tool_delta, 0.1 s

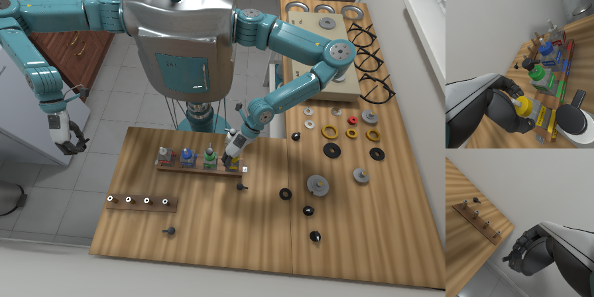R -481 664 327, 0 100 0, -2 0 -100, 19, tips 15 29 124, 24 63 125, 6 64 125. L 46 764 327, 0 100 0, 64 0 77, 54, tips 15 -12 124, 24 -81 125, 6 -81 125. Base. Camera 893, 1 90 43, 100 -1 0

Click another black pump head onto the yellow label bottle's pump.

R500500500500500500485t501516495i498491497m500492497 L500499500500500457501t500500500i500500500m500500500 B500500500
